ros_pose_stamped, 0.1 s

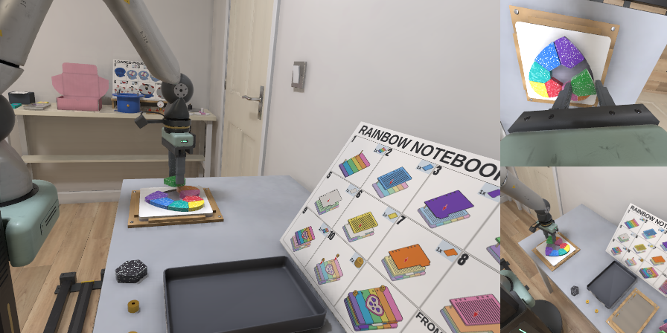R 122 -377 65, 0 0 -100, 97 24 0, 45. Base. Camera -684 -317 349, 91 -29 -29, -28 -96 8
pose: {position: {x: 0.1219, y: -0.3771, z: 0.0654}, orientation: {x: 0.615, y: 0.789, z: 0.000, w: 0.001}}
gripper: {position: 0.0447}
base: {forward: 0.0000, left: 0.0000, turn_left: 0.000}

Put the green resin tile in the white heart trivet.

pose: {position: {x: 0.1197, y: -0.3646, z: 0.0606}, orientation: {x: 0.615, y: 0.789, z: 0.001, w: -0.001}}
gripper: {position: 0.0387}
base: {forward: -0.0001, left: 0.0000, turn_left: 0.000}
